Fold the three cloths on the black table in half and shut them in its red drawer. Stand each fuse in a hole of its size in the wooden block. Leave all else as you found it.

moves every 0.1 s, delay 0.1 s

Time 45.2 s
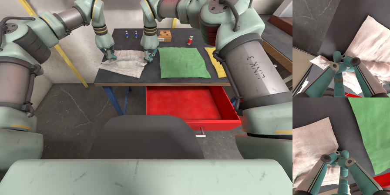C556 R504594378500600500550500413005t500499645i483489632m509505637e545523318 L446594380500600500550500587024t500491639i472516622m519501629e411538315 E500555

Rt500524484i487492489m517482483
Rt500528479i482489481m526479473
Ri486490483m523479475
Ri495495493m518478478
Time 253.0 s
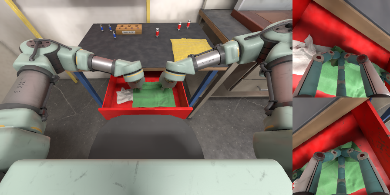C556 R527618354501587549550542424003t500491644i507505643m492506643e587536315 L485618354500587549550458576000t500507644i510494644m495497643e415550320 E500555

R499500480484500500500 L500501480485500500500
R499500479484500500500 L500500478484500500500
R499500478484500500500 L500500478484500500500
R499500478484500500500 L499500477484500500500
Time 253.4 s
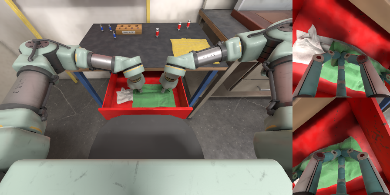C556 R527619347501594534550529418003t500491644i507505643m492506643e588535314 L485619347500594534550470581000t500507644i510494644m495497643e415550320 E500555

R500501477485500500500 L499501477485500500500
R500501478486500500500 L499502477486500500500
R500502477487500500500 L500503477487500500500
R500503477488500500500 L500503478488500500500
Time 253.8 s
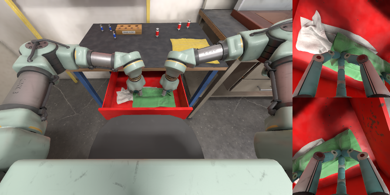C556 R527619340500598518550516415003t500491644i507505643m492506643e589535314 L485619340500598518550484585000t500507644i510494644m495497643e414550320 E500555

R501504477488500500500m512492492 L500503478488500500500
R500504478489500500500 L499504478489500500500
R500505479491500500500 L499505479491500500500
R499505481494500500500 L499506481494500500500
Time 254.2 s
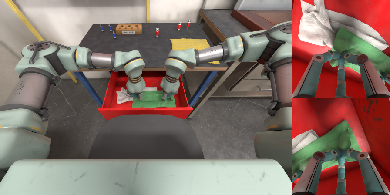C556 R527620333500600506550505413003t500491644i507505643m492506643e590536314 L485621333500600505550495587000t500507644i510494644m495497643e415552320 E500555

R499505484496500500500 L499505485496500500500
R499504487497500499500 L499504489497500500500
L499503493
hold
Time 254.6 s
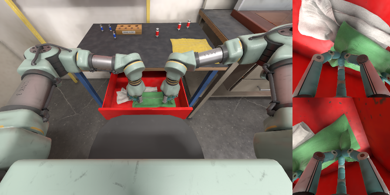C556 R527622328500600501550500413003t500491644i507505643m492506643e590538314 L485622328500600501550500587000t500507644i510494644m495497643e414554320 E500555

hold
L499500498
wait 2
R499496502 L499496502
R499491506 L499491506
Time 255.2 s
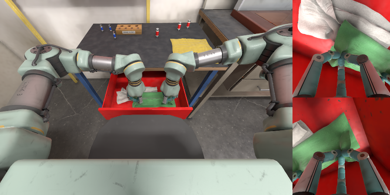C556 R527622328501600500550500413003t500491644i507505643m492506643e590538314 L485623328500600500550500587000t500507644i510494644m495497643e414554320 E500555

R499484511500500501500 L499484511
R500479514 L499478514
R500474514 L499473514
R500470513 L499469513
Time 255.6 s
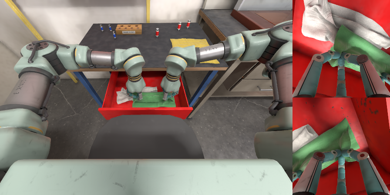C556 R527617331500600500550500413003t500491644i507505643m492506643e590536314 L485618331500600500550500587000t500507644i510494644m495497643e415551320 E500555

R499468508 L499467508
R499466504 L499466503
R499465498 L499465498
R499464493 L498464493
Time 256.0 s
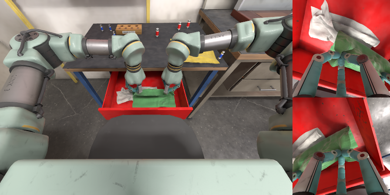C556 R527607334500600500550500413003t500491644i507505643m492506643e590530312 L485607334500600500550500587000t500507644i510494644m495497643e415544320 E500555

R498464488e505479491 L498464488
R498464485 L498464485
R498465483 L498465483
R499466482 L498466482
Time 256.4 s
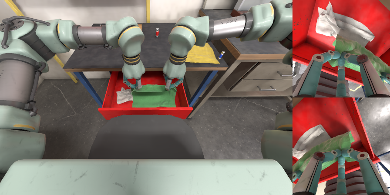C556 R527596331500600500550500413003t500491644i507505643m492506643e591522309 L485596331500600500550500587000t500507644i510494644m495497643e414537318 E500555

R499467480 L498467480
R498467479 L498468479
R498468477 L498469477
R498469475 L498470475
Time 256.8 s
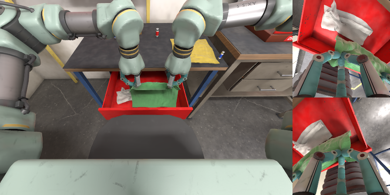C556 R527585325500600500550500413003t500491644i507505643m492506643e592515306 L485585325500600500550500587000t500507644i510494644m495497643e413530317 E500555

R499472473 L498472472
R499475471 L498475471e506490499
R499479469 L499479469
R498483468 L499483468500500500500
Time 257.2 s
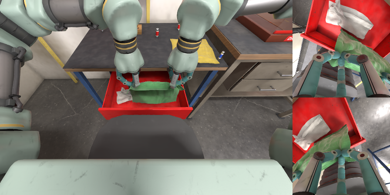C556 R527577317500600500550500413003t500491644i507505643m492506643e593510302 L484576317500600500550500587000t500507644i510494644m495497643e413524315 E500555

R499487469 L499487468
R499490469 L499490469
R499493473 L499494473
R499495478 L498496478
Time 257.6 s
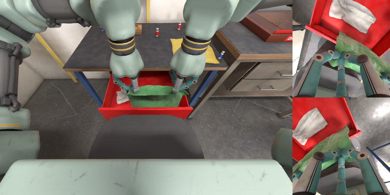C556 R525570311500600500550500413003t500491644i507505643m492506643e592504303 L483570310500600501550499587000t500507644i510494644m495497643e412519318 E500555

R499498486 L498498486
hold
L499500496
hold
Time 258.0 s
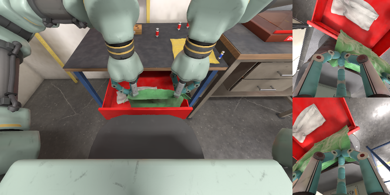C556 R525569306500600500550500413003t500491644i507505643m492506643e593503302 L483569306500600501550499587000t500507644i510494644m495497643e413519318 E500555

hold
hold
hold
hold
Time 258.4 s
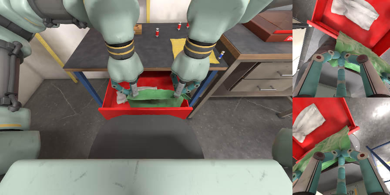C556 R525569306500600500550500413003t500491644i507505643m492506643e593503302 L483569306500600500550500587000t500507644i510494644m495497643e413519318 E500555

hold
hold
R498502499 L499502499
R498504499 L500505499
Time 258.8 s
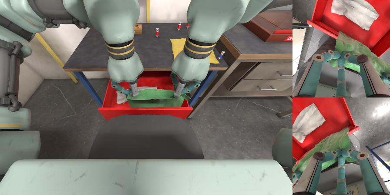C556 R525569306500600500550500413003t500491644i507505643m492506643e593503302 L483569306500600500550500587000t500507644i510494644m495497643e413519318 E500555

R498508499 L500509499
R498511500 L500511500
R498512503 L500512503
R497511507 L500511507
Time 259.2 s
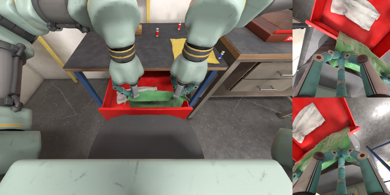C556 R525572307500600500550500413003t500491644i507505643m492506643e592504303 L483572306500600500550500587000t500507644i510494644m495497643e413520318 E500555

R498509511 L499510511
R498509514 L499509514
R499508515 L499509515
R499508516 L499508516
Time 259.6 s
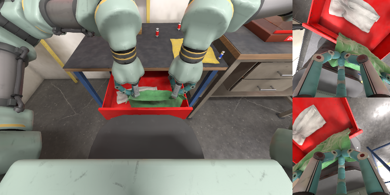C556 R525575310500600500550500413003t500491644i507505643m492506643e592506304 L483575310500600500550500587000t500507644i510494644m495497643e413523319 E500555

R499508515 L499508515
R499508515 L499508515
R499508515e502508503 L499508515
R499508515501500500500 L499508515
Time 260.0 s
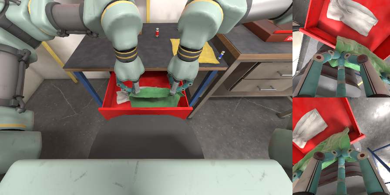C556 R525578316500600500550500413003t500491644i507505643m492506643e592509306 L483578316500600500550500587000t500507644i510494644m495497643e412524319 E500555

R498509514 L499509514
R498509513 L499510513
R498510513 L499511512
R499511512 L499511512
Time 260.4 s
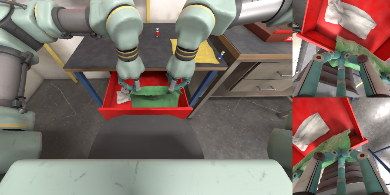C556 R527583318500600500550500413003t500491644i507505643m492506643e593512304 L485583318500600500550500587000t500507644i510494644m495497643e413528317 E500555

R499512512 L499511512
R499512511 L499512511
R499512510 L499512510
R499511509 L499512509
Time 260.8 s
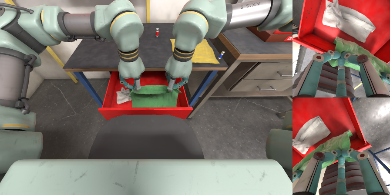C556 R527587322500600500550500413003t500491644i507505643m492506643e592515305 L485587322500600500550500587000t500507644i510494644m495497643e413530317 E500555

R499509507 L499510507
R498507505 L499507505
L499505502
hold
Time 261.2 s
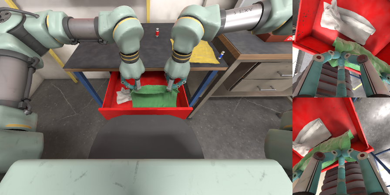C556 R527590324500600500550500413003t500491644i507505643m492506643e592517307 L485590324500600500550500587000t500507644i510494644m495497643e413532317 E500555

R499501500 L499501499
hold
R499500499
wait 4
R499501500 L499501501
R499503503501500500500 L499503504501501499500
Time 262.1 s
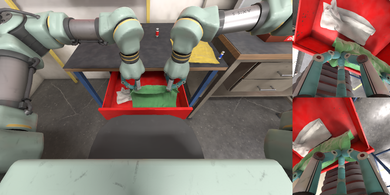C556 R527590325500600500550500413003t500491644i507505643m492506643e592517307 L485590325500600500550500587000t500507644i510494644m495497643e413533318 E500555

R499505506 L499505509
R499507508502500500500 L499507512502500500500
R499509511503500500500 L499509515503500500500
R499511512504500500500 L499511516504500500500
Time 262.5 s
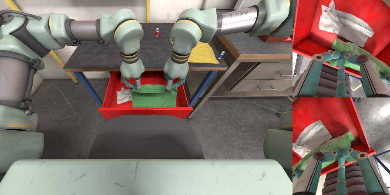C556 R527592327500600502550502413003t500491644i507505643m492506643e592518308 L485592328500600502550498586000t500507644i510494644m495497643e413534318 E500555

R499512513504500500500 L499512517505500500500
R499512514504500500500 L499512518505500500500
R499512515505500500500 L499512518505500500500
R499513515506500500500 L499513518506500500500
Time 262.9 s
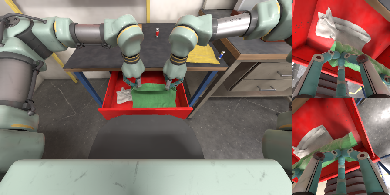C556 R527595331500600505550505413003t500491644i507505643m492506643e591520309 L485595333500600506550495586000t500507644i510494644m495497643e413535318 E500555

R499513515508500500500 L499513517507500500500
R499514515509500500500 L499514516509500499500
R499514515511500500500 L499514516511500499500
R499514515512500499500 L499515515512500500500
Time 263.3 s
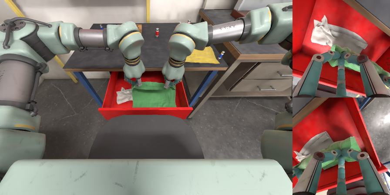C556 R527600337500599514550512414003t500491644i507505643m492506643e591523310 L485600340501599514550488585000t500507644i510494644m495497643e414537319 E500555

R498514516512500500500 L499515515512500500500
R499515516512500500500 L499515514512500500500
R499515516512500500500 L499515514512500500500
R499515515512500500500 L499515514512500500500
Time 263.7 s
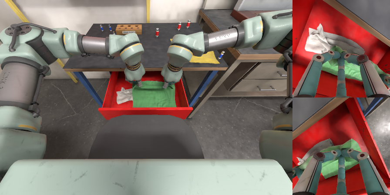C556 R527605343500596527550523416003t500491644i507505643m492506643e590526311 L485605346501596527551477583000t500507644i510494644m495497643e414540319 E500555

R499515515513500500500 L500515514513500500500
R499516514513500500500 L499516513513500499500
R499516513512500500500 L499515511513500500500
R499514512511500500500 L499514510511500500500
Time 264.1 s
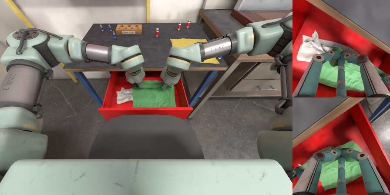C556 R527610349500592540550535420003t500491644i507505643m492506643e590529312 L485610351501592540550465579000t500507644i510494644m495497643e414543319 E500555

R499511510509500500500 L499511508509500500500
R499508507508500500500e500510502 L500509506507500500500
R498505504
hold
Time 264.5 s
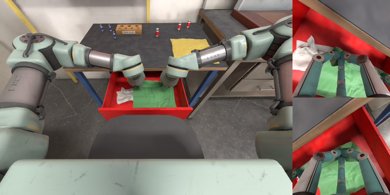C556 R527614353500587549550542424003t500491644i507505643m492506643e589533313 L485613354500587549550458575000t500507644i510494644m495497643e415546320 E500555

L499501499
L499500499501500499500
hold
hold
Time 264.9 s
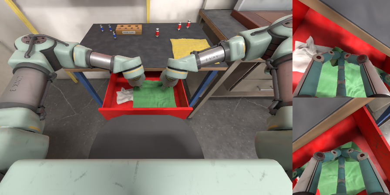C556 R527614353500587550550543425003t500491644i507505643m492506643e588533314 L485614354501587550550457575000t500507644i510494644m495497643e415546320 E500555

L499500499500500500500
R499501498499500499500 L499501498
R500504496498500499500 L499504496498500500500
R500507494496500499500 L499507493496499500500
R500509491495500500500 L499510489494499501500
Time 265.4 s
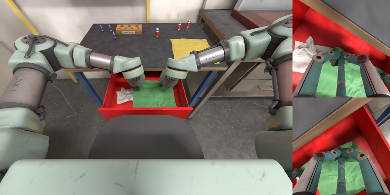C556 R527614353500587549550543424003t500491644i507505643m492506643e588533314 L485614354501587549550457575000t500507644i510494644m495497643e415547320 E500555

R500509489492500500500 L499509486492499501500
R500506486489499500500 L499507483489500501500
R500503484486500500500 L499504480486500500500
R500501482484500500500 L499502478484500500500
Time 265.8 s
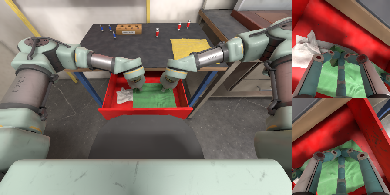C556 R527617350500591542550536421003t500491644i507505643m492506643e588534314 L485617350500591542550463579000t500507644i510494644m495497643e415548320 E500555

R500501481484500500500 L499501477484500500500
R499500480483500500500 L499500477483500500500
R499501479483500500500 L499501476483500500500
R499501478483500500500 L500501476483500499500
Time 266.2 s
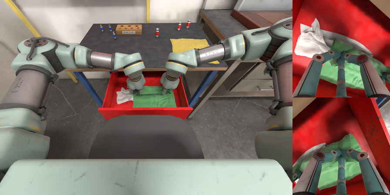C556 R527618344500597526550522416003t500491644i507505643m492506643e589534314 L485618343499597526550478584000t500507644i510494644m495497643e415549320 E500555

R500502478483500499500 L500502476484500499500
R500503478483500500500 L500503476484500500500
R500504478483500500500 L500504476483500500500
R500505477484500500500 L500505476483500500500
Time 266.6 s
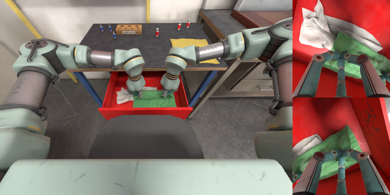C556 R527619337500600507550506414003t500491644i507505643m492506643e589534314 L485619335500600508550493586000t500507644i510494644m495497643e415550320 E500555

R500506477484500500500 L500506476483500500500
R499506478485500500500 L499506476484500500500
R499507479486500500500 L499507478486500500500
R499507481487500499500 L499508479488500500500
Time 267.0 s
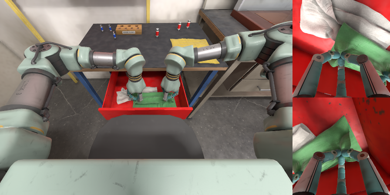C556 R528621329500599490550491414003t500491644i507505643m492506643e589537314 L485621328500599489550510586000t500507644i510494644m495497643e415553320 E500555

R499507483489500499500 L499508482490500500500
R499506487491500500500 L499507485492500500500
R499505490494500500500 L499505489494500500500
hold
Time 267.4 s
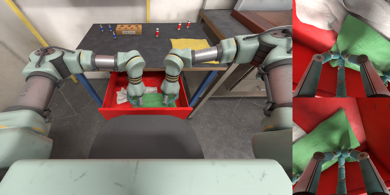C556 R528623324500597477550480416003t500491644i507505643m492506643e588540315 L485623321500597477550520584000t500507644i510494644m495497643e416557320 E500555

hold
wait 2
Rm511493493
Rt500505497i494496496m506495496 Lt500496497i493504496m506503496
Rt500494500i504502501m496501501 Lt500507501i502499501m494496501
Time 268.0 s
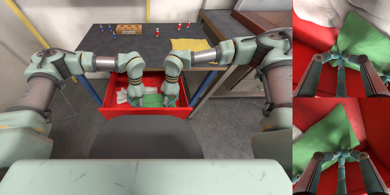C556 R528624322500597474550477416003t500491644i507505643m492506643e588541315 L485624320500597474550523584000t500507644i510494644m495497643e416558320 E500555

Rt500487502i512506503m489505503 Lt500515502i509495503m486492503
Rt500486502i513508503m488507503 Lt500516502i510494503m485491503
Ri510506503 Lt500510502m489493503
Rt500497500i504503501m496503501
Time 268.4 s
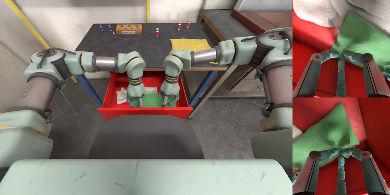C556 R528624323500597474550477416022t500480646i516509645m484509645e588541315 L485624320500597474550523584021t500520646i516491646m485492645e416558320 E500555

hold
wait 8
R499494499 L499495499
R499488499501500500500 L499488500501500499500
R499479501502500500500 L499479502
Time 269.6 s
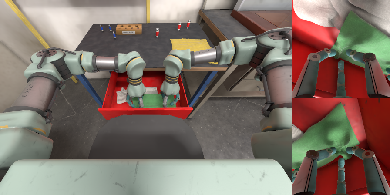C556 R528624323500597474550477416030t500477646i520512646m480512646e588541315 L485624320500597474550523584030t500523647i520488646m480488647e416558320 E500555

R498472502503500500500 L499472503502500499500
R498466504505500500500 L499466506504500500500
R498462506506500500500 L499462508507500500500
R499460508508500500500 L499460510508500500500
